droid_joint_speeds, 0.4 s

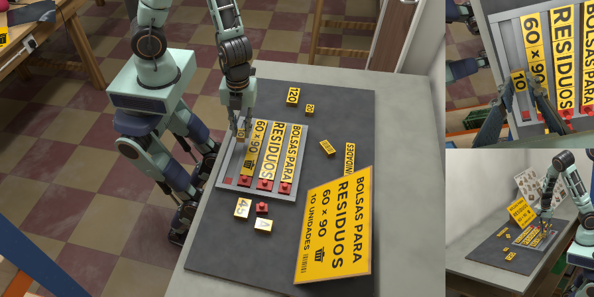R joints -28 23 -55 134 32 36 34, 344 -124 102, 1 0 -100, 100 7 1, 25. Torso joints 365. Base. Camera 558 -835 869, -24 61 -75, 96 28 -8

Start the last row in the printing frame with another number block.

[-0.51, 0.00, 0.11, 0.25, 0.16, -0.26, 0.56, 0.88, -0.003, 0.000, 0.000, 0.000]
